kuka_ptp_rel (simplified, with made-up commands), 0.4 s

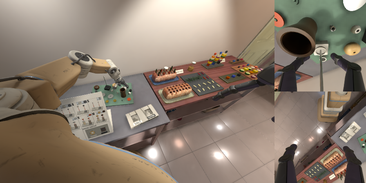R joints 136 15 -109 92 -84 44 72, 375 -165 438, 0 0 -100, 0 100 0, 126, tips 0 -74 146, 0 74 147. L joints 78 37 -122 49 -33 5 31, 548 461 64, 37 5 -93, -13 99 0, 58, tips 0 37 146, 0 -37 146. Torso joints 668. Base. Head 30 48. Camera 85 41 676, 58 33 -75, 50 -87 0

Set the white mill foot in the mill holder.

R: PTP_REL {A1 -0.01, A2 -0.03, A3 -0.03, A4 -0.06, A5 0.00, A6 0.01, A7 -0.04}
L: PTP_REL {A1 -3.57, A2 -2.81, A3 0.02, A4 -5.96, A5 1.62, A6 1.77, A7 -0.23}
L: GRIP(58.0)
